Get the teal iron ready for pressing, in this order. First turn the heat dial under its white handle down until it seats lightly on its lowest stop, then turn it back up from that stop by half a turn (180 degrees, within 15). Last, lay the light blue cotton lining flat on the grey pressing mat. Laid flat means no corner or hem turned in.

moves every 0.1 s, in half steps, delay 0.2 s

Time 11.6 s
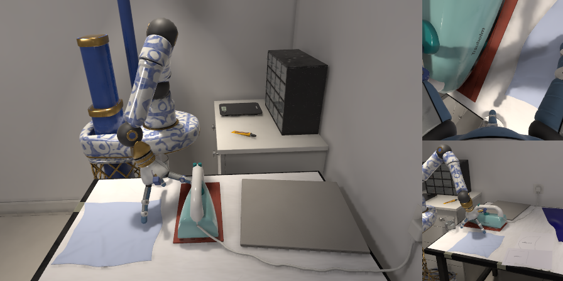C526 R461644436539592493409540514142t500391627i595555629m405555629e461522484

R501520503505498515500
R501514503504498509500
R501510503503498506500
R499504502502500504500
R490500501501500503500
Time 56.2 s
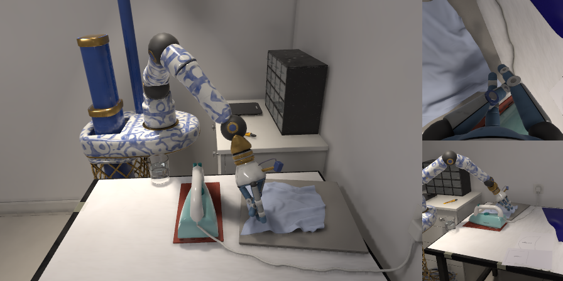C526 R535634408529584455416500446025t500534630i513513656m492504654e464532477

R583500525495488497500
R581508524496488495500
R583516525496488495500m494504501
R581520524494488494500
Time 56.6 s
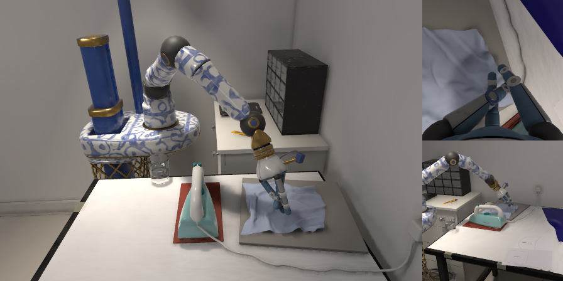C526 R554635415536582455422500438026t500534630i513513656m490504654e473536478

R575522523493488496500
R566524522495490497500
R548522517498494496500
R524522507
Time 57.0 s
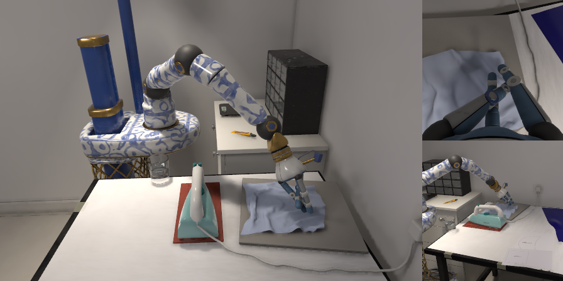C526 R568639419540580455426499432026t500534630i513513656m490505654e483543480

R504516500498498499500
R498508499
hold
hold
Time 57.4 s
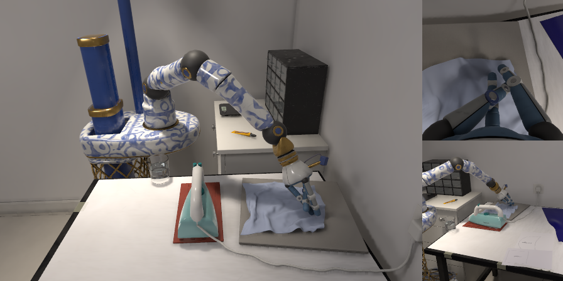C526 R571643420542579455427499431026t500534630i513513656m490505654e486545480

hold
R500502500
R500508500
R500510500
R500508500
R500504504
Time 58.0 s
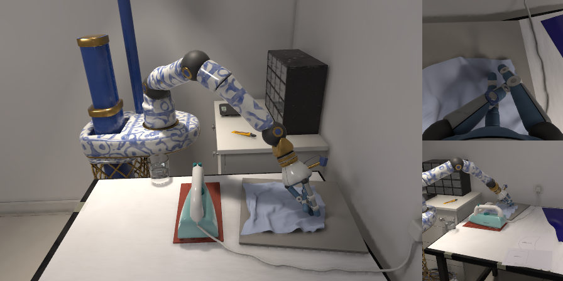C526 R571644420542579455427499431026t500534630i513513656m490505654e486546480

R497502512
R496500523
R494502534
R494502538m494503501
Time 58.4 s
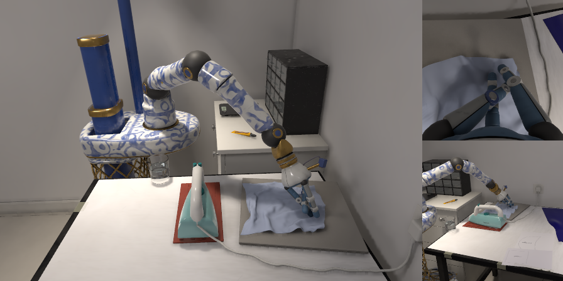C526 R571645422542579455427499431026t500534630i513513656m490505654e488544482

R493502540
R491502539m492503501
R491502539
R493502540m490504501
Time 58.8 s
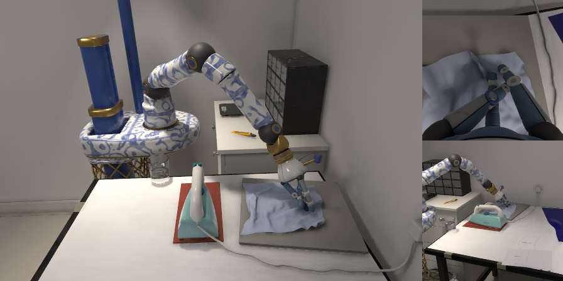C526 R569645429542579455427499431026t500534630i513513656m491505654e492539489

R493502540m489504501
R491502534m489504501
R494502526503500499500m488504501
R498502515m487504501
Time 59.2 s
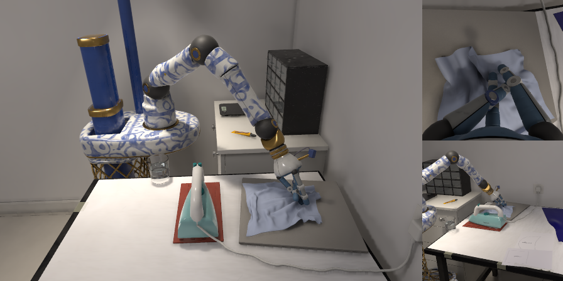C526 R567645437542578454427499431026t500534630i513513656m491506654e492535493

Rm487503500
R499502502m486502501
hold
hold
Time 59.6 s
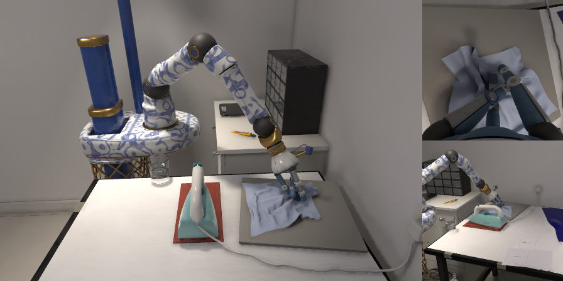C526 R567645440542579455427500431029t500534630i513513656m488508653e491534493

R500504500m487501503
R500502500m487501504
R501488498
R501474494m488500504
R510470471m491500502e501496505
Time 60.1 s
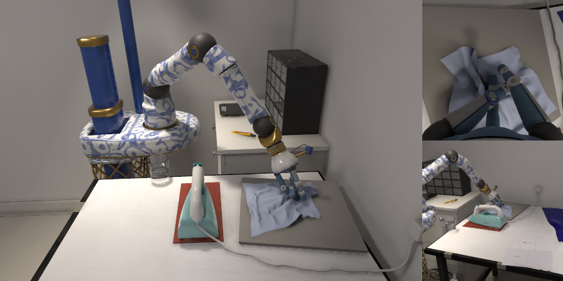C526 R567644440542579455427500431029t500534630i513513656m487508653e492533494

R520478442498500499500m502499500
R525494426497500498500m508499499
R525506431m508500499
R516514454m506500499
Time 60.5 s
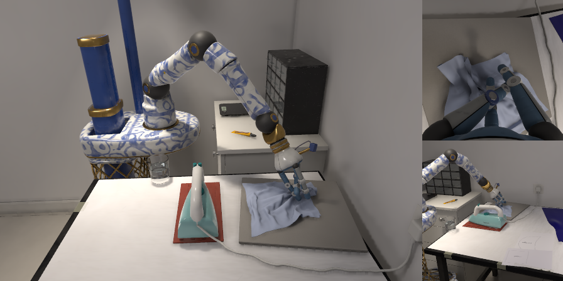C526 R570640432542579455427500431035t500534630i513513656m477508656e490536490

R506520478
R503514495
hold
hold
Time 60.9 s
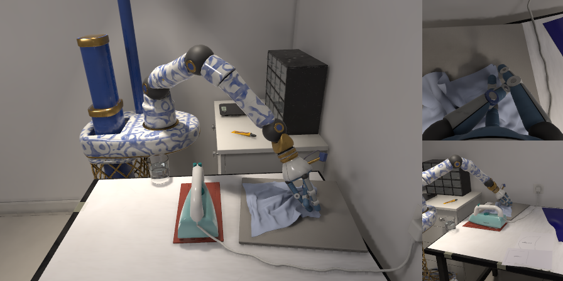C526 R573643424543578455427500431031t500534630i513513656m484508655e490543485

hold
R500500500
R500504500
R500508500
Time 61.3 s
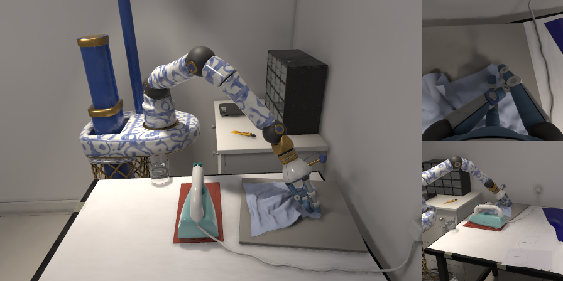C526 R573643424543578454427500431031t500534630i513513656m484508655e490543485

R500510500
R500508500
R502504492498500499500m498500501
R505502484497502498500
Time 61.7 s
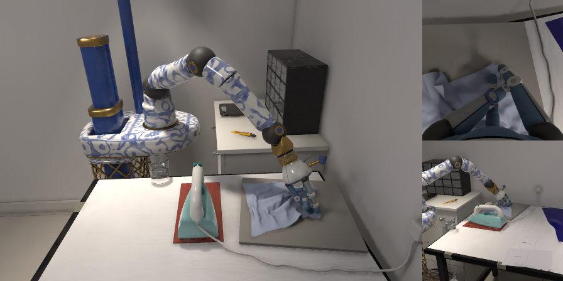C526 R573645424543578454427500431028t500534630i513513656m488507654e491544485

R509502473496502495500m496501501
R513502461494500494500
R515502455492500493500
R515502455492500493500m494503502
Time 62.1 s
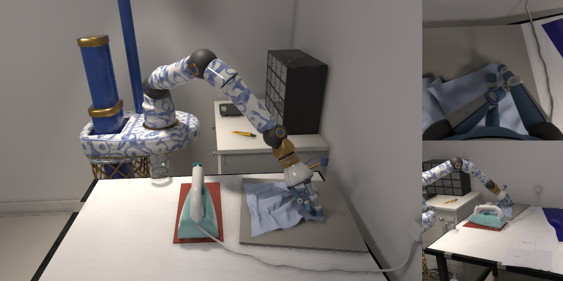C526 R575645418545575451427500432028t500534630i513513656m488506654e492547484

R515500455492500493500
R513500454492500493500m493504502
R516502454492500493500m494503501
R516502454492500493500m493504501
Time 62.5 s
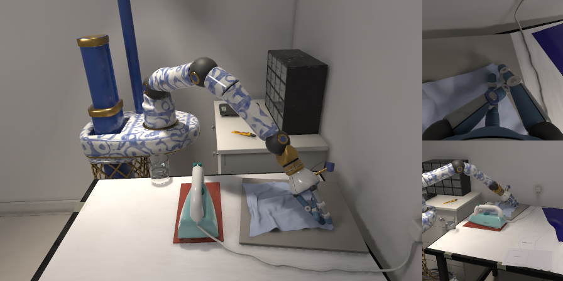C526 R578644409549570448427500432029t500534630i513513656m486507655e492553482

R516502454492500493500
R515500455492500493500
R515500455491500492500m492505501
R514500453491500492500
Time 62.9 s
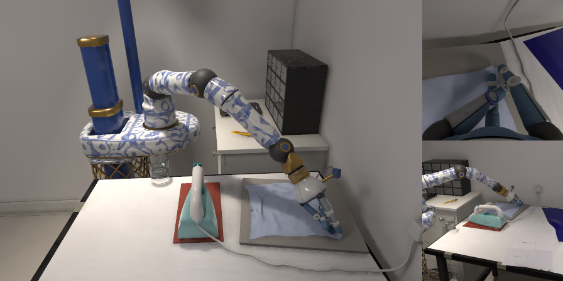C526 R581644401551566445427500432028t500534630i513513656m487506655e492562478

R513500461492500493500m491505501
R508500470496500495500m491505501
R506500482m491505501
R502502492498500499500m491505500
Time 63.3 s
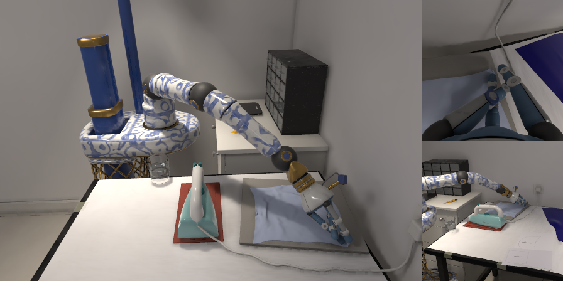C526 R584644394554561442427500432030t500534630i513513656m486507656e491572476

R501502498
Rm491505500
Rm493504499
R503502495m493504501
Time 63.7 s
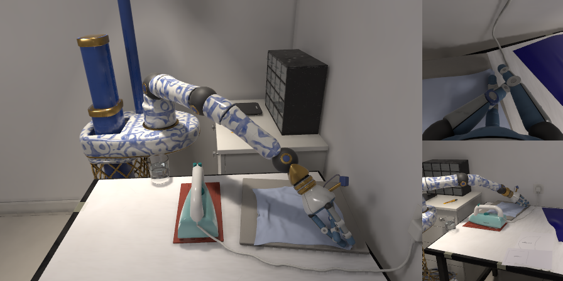C526 R584644393554561442427500432031t500534630i513513656m484509654e491574476

R502502489m492504501
R502500485m495502502
R501502482m491505503
R500502484m497501502
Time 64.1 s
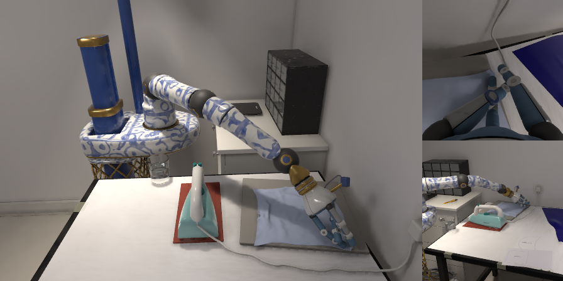C526 R584644391554561442427500431033t500534630i513513656m482509654e491578476

R500502488m495503502
R500496493m497502502
R499486497m499501501
R495468509m501500501
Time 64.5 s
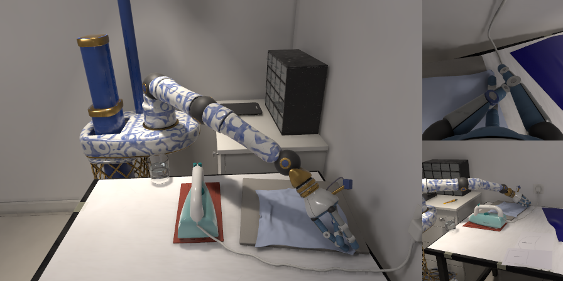C526 R585644389554561442427500431033t500534630i513513656m482510655e491582476

R486454520m504498500
R483464518m504498499
hold
hold
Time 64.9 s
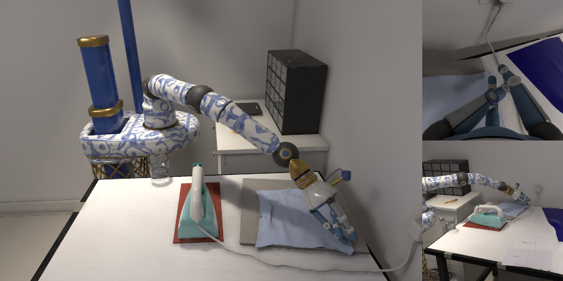C526 R582637391554560441427499432032t500534630i513513656m483509656e488568474

hold
R496496519
R491494539503498502500
R484490563504498505500
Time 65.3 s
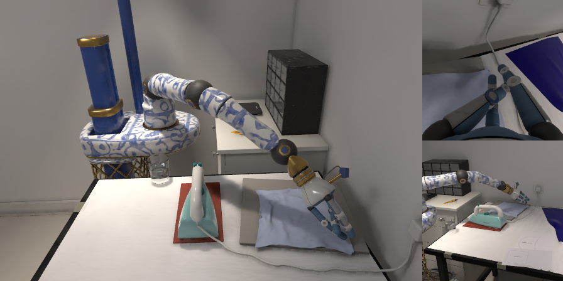C526 R582637392554560442427500432031t500534630i513513656m485508655e488566475

R476492576508498507500
R471492585509498508500
R468494586509498508500e481426521
R471498589508496507500e471438511
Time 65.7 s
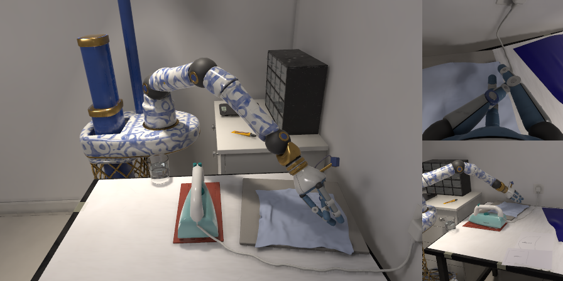C526 R578634406553565445428500430031t500534630i513513656m485508655e492548484

R473502589507496509500e476446514
R476504588508496510500e485452521
R477506586510496511500e489456523
R474508587511494509500e492460525
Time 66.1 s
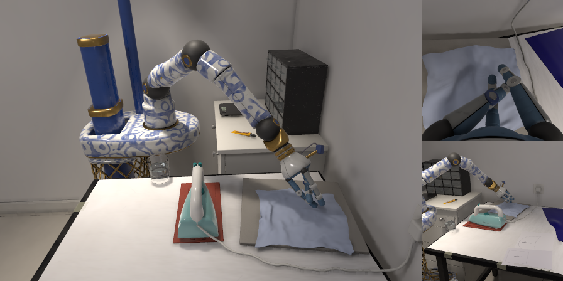C526 R572634424551570449430499429031t500534630i513513656m485508655e486536486

R476510584509494508500e493464524
R478520573508496507500e494482510
R483532557506498506500e495500497
R488534532502500504500
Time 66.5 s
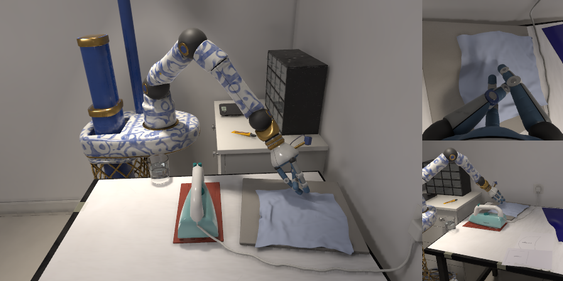C526 R566636441548575455432500427031t500534630i513513656m485508655e483529489

R496528514
R499516502
hold
hold
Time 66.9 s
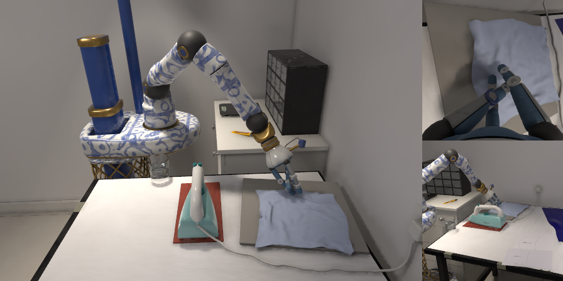C526 R565642445547577456432500427031t500534630i513513656m485508655e483532487

hold
R502502501
R503506499
R503510499
R500508500
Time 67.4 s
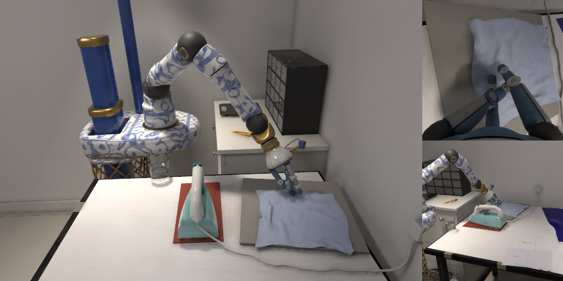C526 R565643445547577456432500427031t500534630i513513656m485508655e483532487

R498504503m501499500
R498502508
R495500516
R493500524m497500501
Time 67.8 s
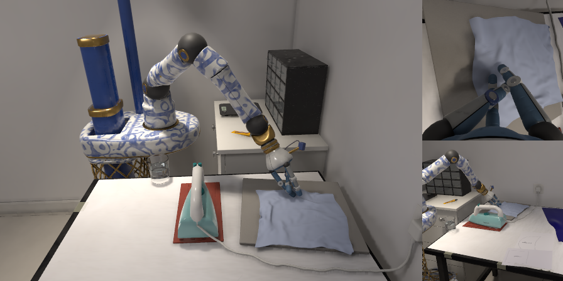C526 R565644446547577456432500427029t500534630i513513656m487508655e483533486

R492500530
R493500531m496500501
R493502528m496500501
R494502522
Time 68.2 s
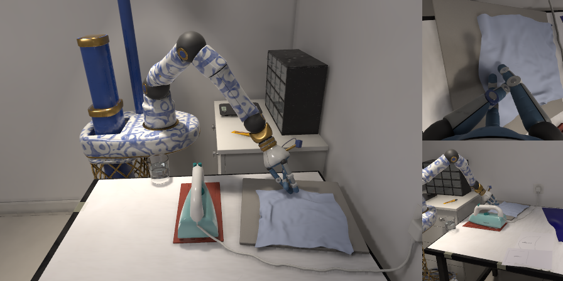C526 R563644451547576456432499427029t500534630i513513656m487508655e482532487

R497502512m495500501
R499502506m497499500
Rm493500501
R500500500m494500501
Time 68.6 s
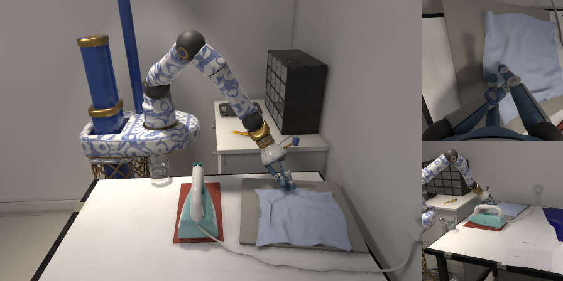C526 R562644455547576456432499427028t500534630i513513656m488507655e482531487

Rm492501501
R499500502m492501501
R499502506m492501501
R497502512m493500501
R496500519m494499501
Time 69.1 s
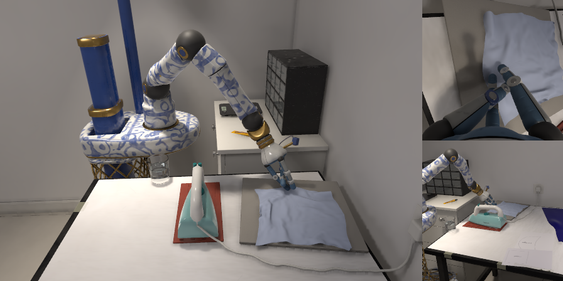C526 R562644455547576456432499427029t500534630i513513656m487507655e482531487

R496500523m495499501
R497502521m495499501
R499502518
R499502513
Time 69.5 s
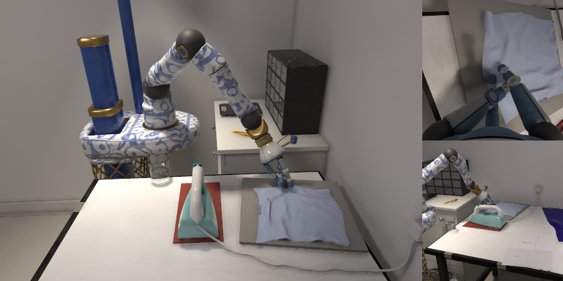C526 R561644459547576456432499427029t500534630i513513656m486507654e482530488

R499500509
Rm494500502
hold
Rm493501502
